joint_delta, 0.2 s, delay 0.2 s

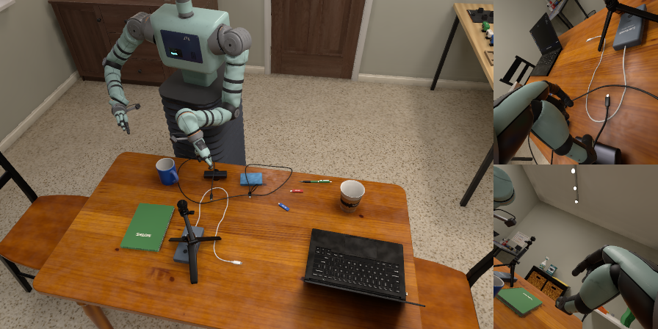R joints 6 48 -37 116 72 11 -27, 422 -124 190, 55 62 -55, 54 24 81, 26, tips 13 12 105, 13 65 106, 5 37 63. L joints 16 -1 -7 108 14 -137 115, 428 255 117, -1 0 -100, -38 -92 0, 34, tips 13 -7 94, 13 -70 93, 5 -37 62. Torso joints 301. Base. Camera 1326 879 1151, -65 -31 -69, -40 92 -4

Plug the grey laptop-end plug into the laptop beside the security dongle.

R655548288400213805656489t500506500i500491500m500500500 L564500536392544413707494t500496497i501504498m501500500 B500500500
